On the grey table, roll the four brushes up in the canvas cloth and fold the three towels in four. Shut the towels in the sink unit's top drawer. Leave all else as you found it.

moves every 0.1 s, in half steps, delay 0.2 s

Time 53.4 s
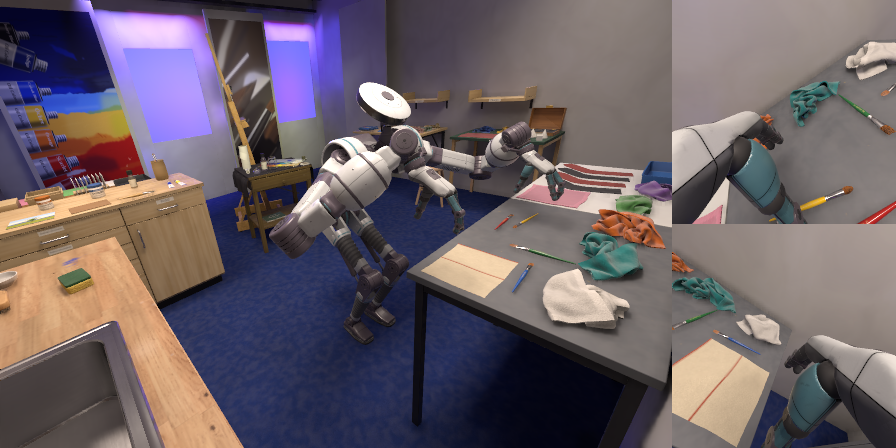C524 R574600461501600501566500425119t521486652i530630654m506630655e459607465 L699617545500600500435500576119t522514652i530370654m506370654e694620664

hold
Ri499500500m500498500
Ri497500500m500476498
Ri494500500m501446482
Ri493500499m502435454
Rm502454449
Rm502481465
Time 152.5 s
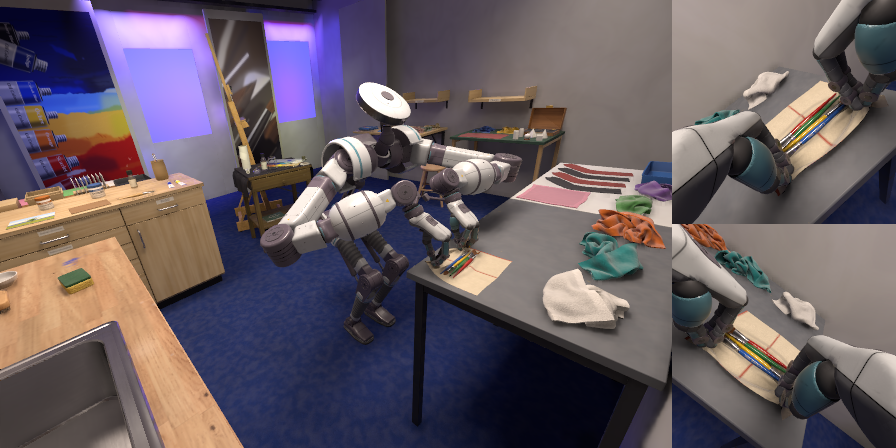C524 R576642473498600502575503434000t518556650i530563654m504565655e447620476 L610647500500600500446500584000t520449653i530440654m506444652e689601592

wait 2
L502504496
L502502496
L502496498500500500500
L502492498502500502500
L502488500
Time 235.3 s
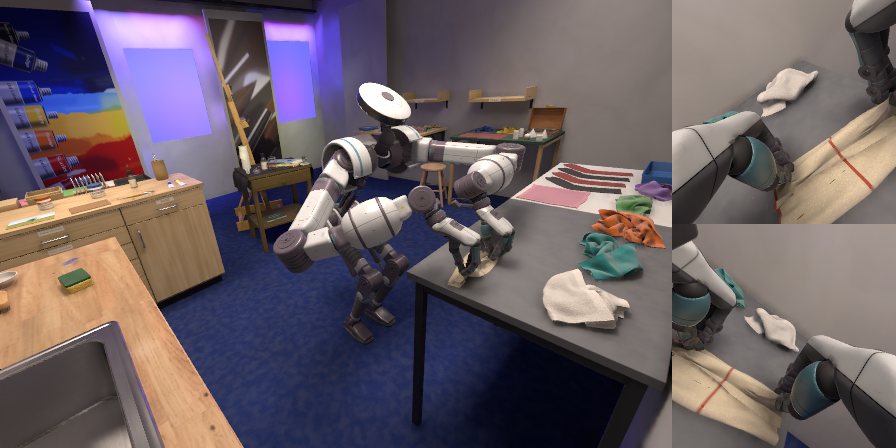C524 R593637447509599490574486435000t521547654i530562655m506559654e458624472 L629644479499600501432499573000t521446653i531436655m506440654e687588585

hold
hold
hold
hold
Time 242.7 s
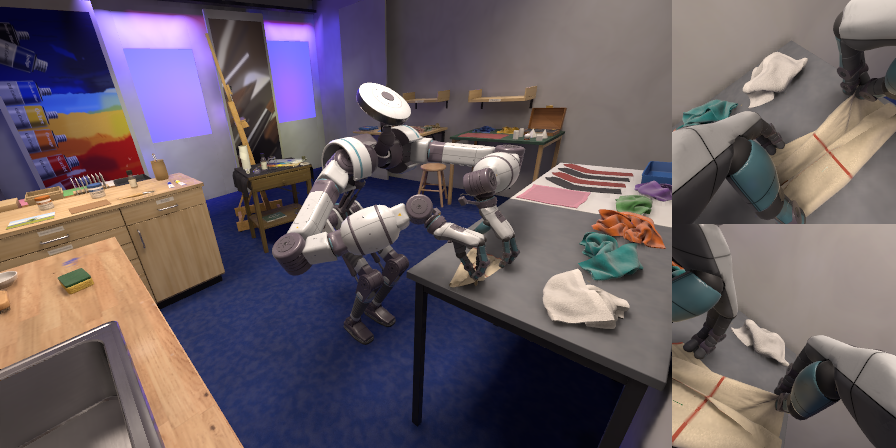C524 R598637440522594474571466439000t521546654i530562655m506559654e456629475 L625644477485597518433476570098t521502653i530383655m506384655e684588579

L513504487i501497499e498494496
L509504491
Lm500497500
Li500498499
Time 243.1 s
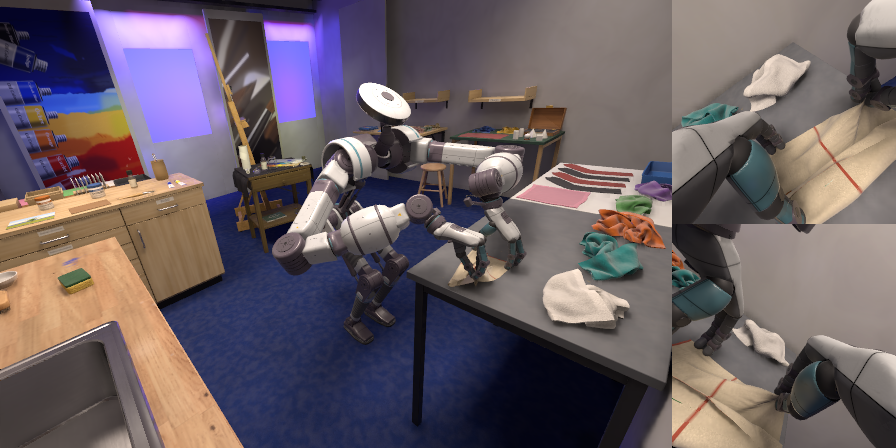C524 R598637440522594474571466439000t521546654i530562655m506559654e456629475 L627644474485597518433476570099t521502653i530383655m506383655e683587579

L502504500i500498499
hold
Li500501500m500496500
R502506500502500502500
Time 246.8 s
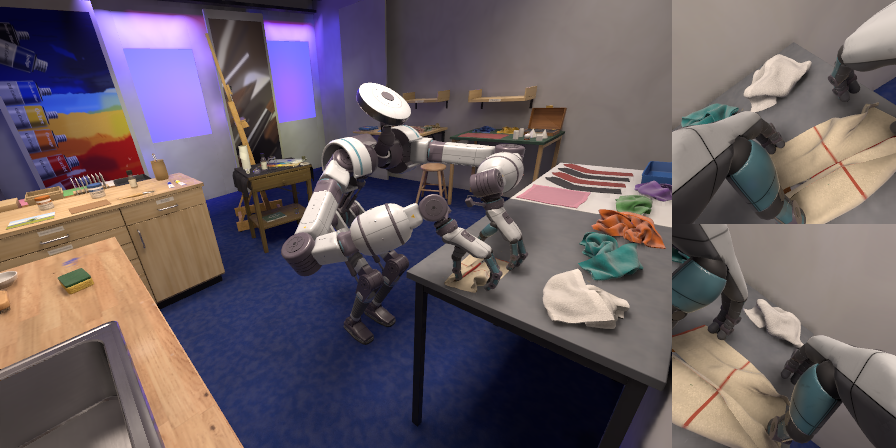C524 R597643441504600495575494434068t521513653i530602654m505603654e465627470 L628644474485597518433476570100t521502653i530382654m506382654e683587579

R498488498506500506500
R498488498506500506500
R498490498508500507500 Lm499497501
R500490500508500505500
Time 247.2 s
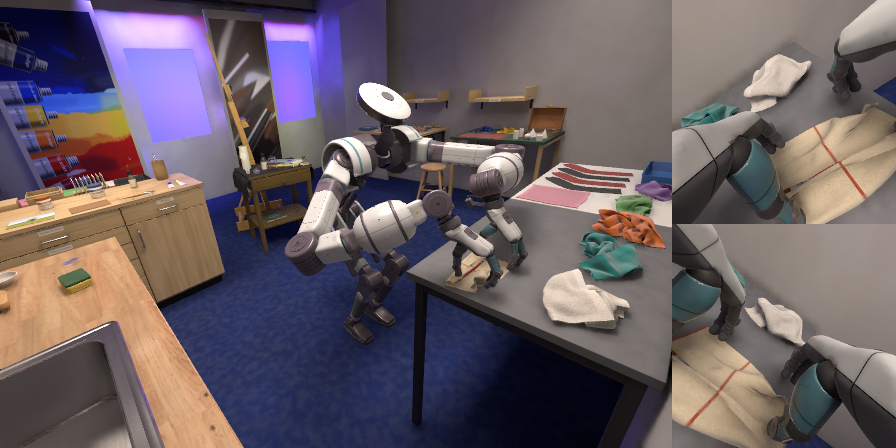C524 R596640441499600501575501434068t521513653i530602654m505603654e469625468 L628644474485597518433476570100t521502653i530382654m506382654e683587579

R500488500506502504500
R500488500506500506500
R498490500508500507500
R498490498508500507500 Lm500497500
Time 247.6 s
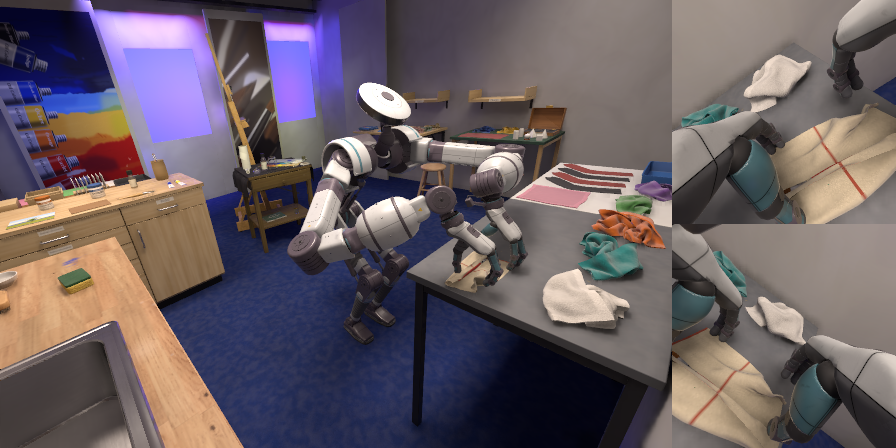C524 R596638442496600505575506434068t521513653i530602654m505603654e471624467 L627644474485597518433477570100t521502653i530382654m505382655e683587579

R498490498506500504500
R500490500506500504500
R500490500508500507500
R500492500
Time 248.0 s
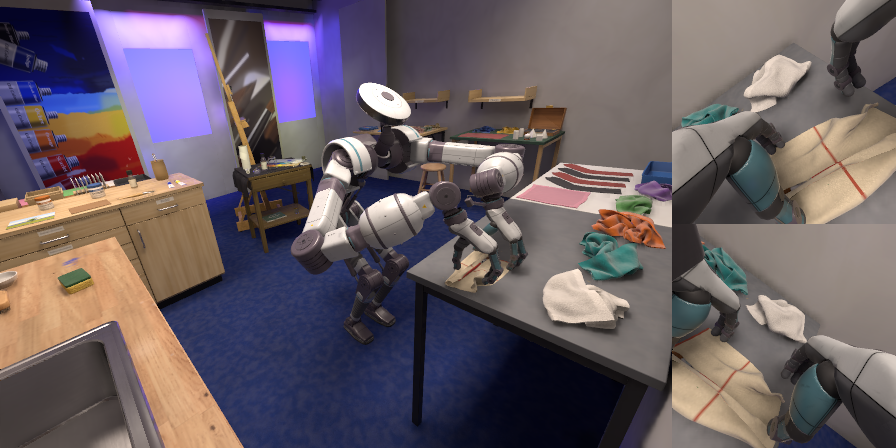C524 R595636442492599510575512435068t521513653i530602654m505603654e474623466 L628644474485597518433477570100t521502653i530382654m506382655e683587579

R500496500
hold
hold
hold
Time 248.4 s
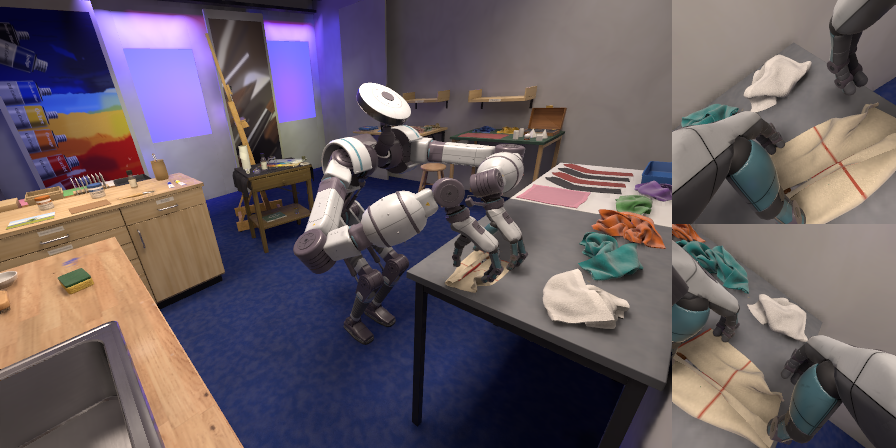C524 R595634442489599513574517435068t521513653i530602654m505603654e477622465 L627644474485597518433477570100t521502653i530382654m506382655e683587579

Rt500505500i500496500m500497500 L502504498500500500500t500497500i500506501m500502500
R502500498t500509500i500493500m500493500 L504506498498500498500t500494500i500509501m500506500
R502500498498500498500t500511500i500490500m500490500 L504506498t500491500i500511500m500509500
R502502498496500496500t500511500i500490500m500489500 L504504498498500498500t500490500i500511500m500511500
R502502500494500496500t500510500i500489500m500489500 L502504496496500498500t500490500i500511500m500511500
R502500500494500496500t500500499i500499500m501500500 L502502496496500498500t500490500i500510500m500511500
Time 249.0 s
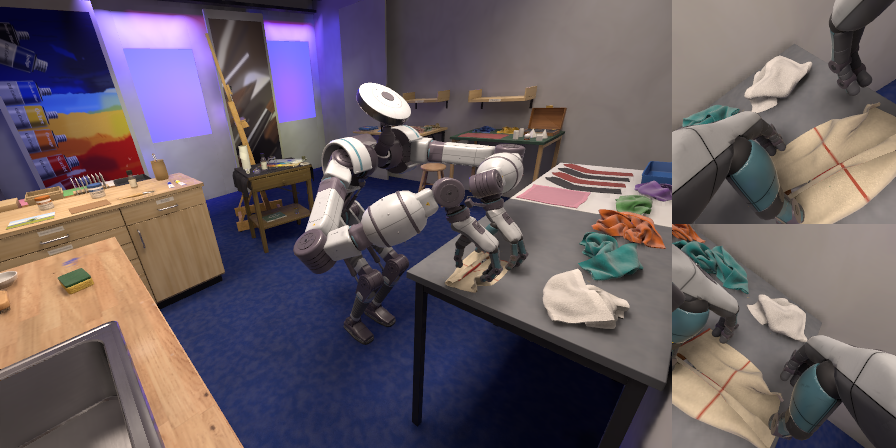C524 R595634442490599512574515435050t521523653i530593654m505594654e476622465 L628644473486598517433478571083t521494653i530392655m506390655e684588579

R502502498492500495500t501506499i500496500m500498500 L504502496496500498500t500491500i500510500m500511500
R502502498492500493500t500501500i500498500m500497500 L504502496496500498500t500491500i500510500m500511500
R502502500494500494500t500503500 L504504496496500496500t500491500i500505500m500505500
R500502500494500494500t500502500i500498500m500499500 L504502496496500496500t500492500i500504500m500505500
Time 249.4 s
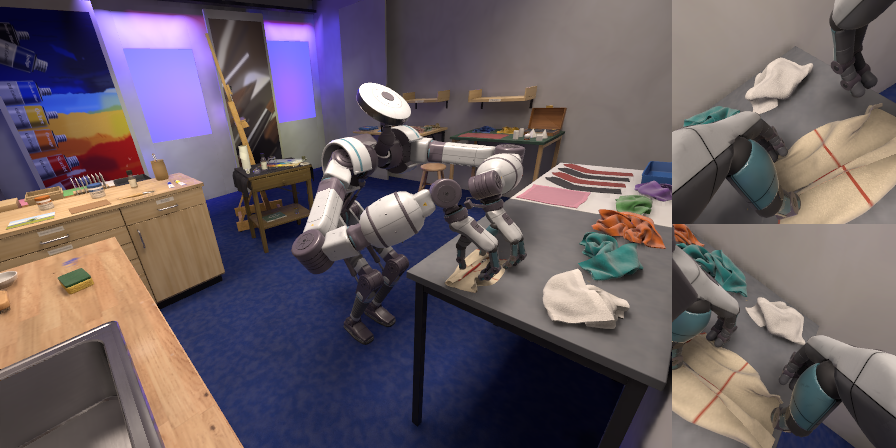C524 R596634441493599508575511434039t521529653i530587654m506589654e475623466 L629645472488598514432481571060t521484653i530404655m506402655e684588579

R500504500494500496500t501509498i500494499m500498499 L502502496496500498500t500496499i500505499m500503499
R500506500494500496500t500499500i500501500m501500500 L502502496496500498500t501491498i500511498m500506499
R502504500494500494500t500503500i500498500m500498500 L504504496496500496500t501487497i500513497m500507498
R502504500494500494500t499496501i500503501m500500501 L504504496496500496500t501490498i500509499m500506499
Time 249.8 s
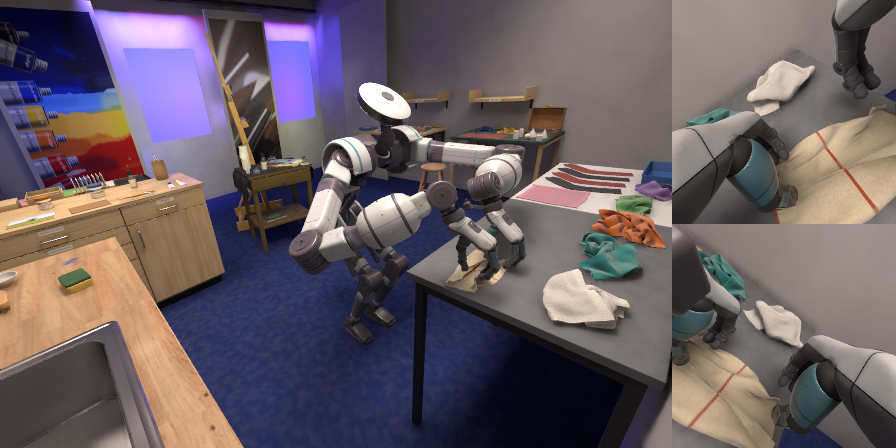C524 R596635441497600503575504434027t522535652i530581654m506585654e472624467 L630646471490599511432485572041t521473653i530413654m506411654e684588579

R500506502492500495500 L502502496496500498500t500497500i500503500m500504500
R500508502492500495500 L502502496494500498500t500502501i500499501
R498514500 L504502498494500496500t499504501m500502501
R498518500 L504504498496500496500i500499501
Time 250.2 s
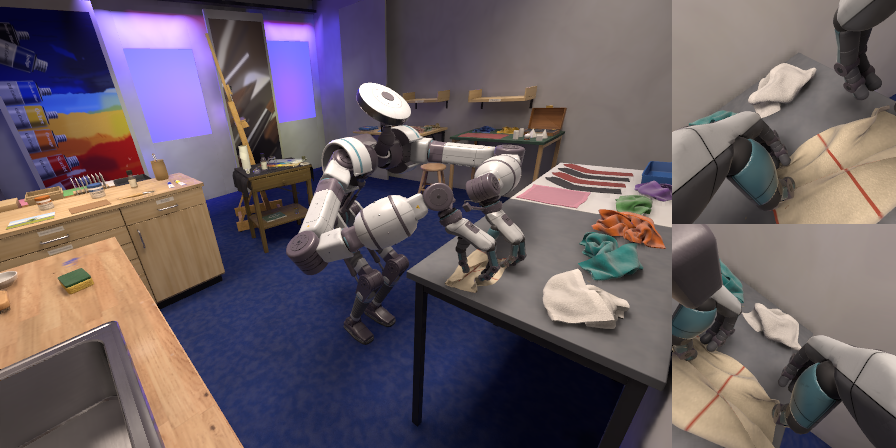C524 R597636441501600498575498434032t521532653i530584655m506585655e469625468 L631646470493599509432489572023t522464651i530423653m506418653e684589580

R500522500 L504502496496500496500t500503501
R500524500 L502504496494500496500t500502501
R500522500e490502503 L502502496494500496500
R500522500 L500502498494498496500m500501500
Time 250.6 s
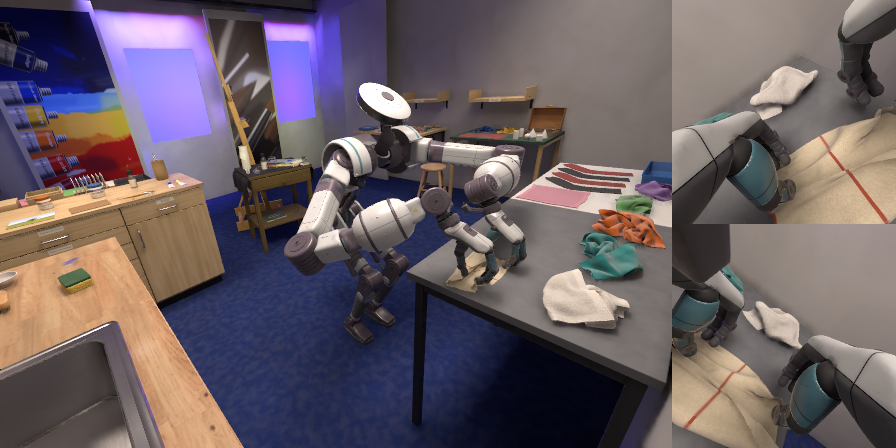C524 R597640441502600497575497434032t521532653i530584655m506585655e467626469 L632647470496600505431493573026t522468652i530422654m506419654e684589580

R500518500 L500502500496498496500
R500518500 L498504502496500496500
R500512500 L500506502494502496500
R500508502 L500506502494500496500t500501500
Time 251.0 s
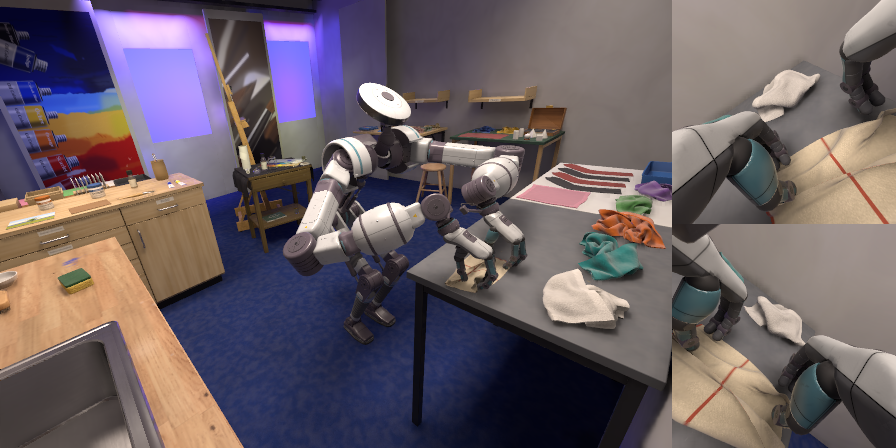C524 R597644441502600497575497434032t521532653i530584655m506585655e466627470 L632647469499600502431498572027t522468653i530422654m506420654e684589580

hold
hold
Li500500501
hold
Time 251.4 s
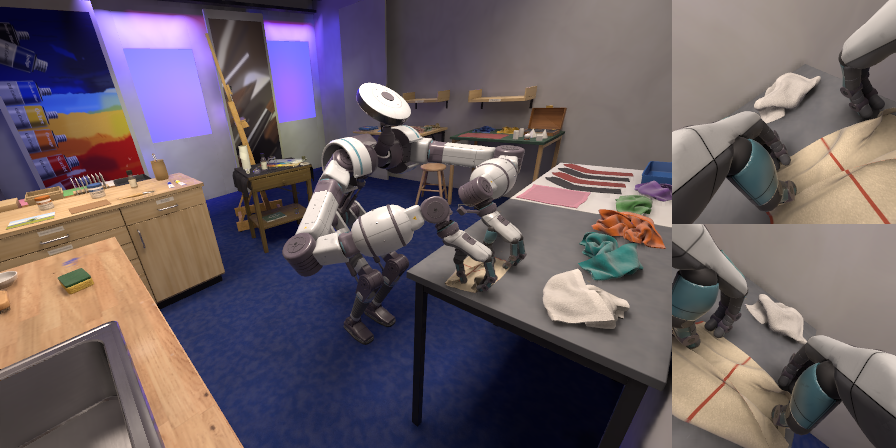C524 R597645441502600497575497434032t521532653i530584655m506585655e466627470 L632647469501600499431502572027t522468653i530422654m506420654e685590581

Rt500501500i500498500m500498500 Lt500499500i500501500
Rt500505500i500494500m500494500 L498506502t500494500i500504499m500502500
R500502500 L496506504t501488498i500508498m500504499e500496500
Ri500494500m500494500 L496506506t501484496i499510497m500506498
R498502500t500503501i500494500m500494500 L498506506498500498500t501486497i499508498m500505499
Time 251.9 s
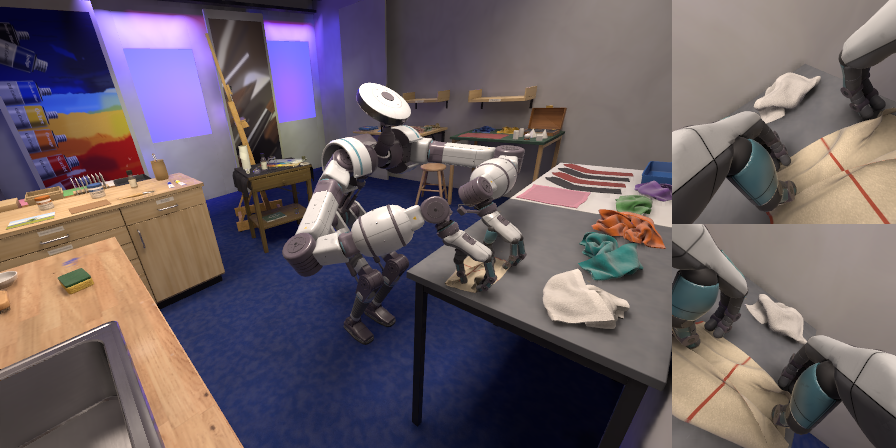C524 R597645441502600497575497434026t521534653i530581655m506581655e466627470 L631647470501600499431501572023t521466653i530425654m506421654e685589581

Rt500503501i500494500m500494500 L498504506i500505499m500504500
R498500502t500504500i500494500m500494500 L496502504t500495499i500503499m500503500
Rt500507500i500494500m500494500 L496502504500500498500t500496499i500503499m500503499
R500502502t500507499i500494499m500494499 L494502506t500496499i500504499m500503499
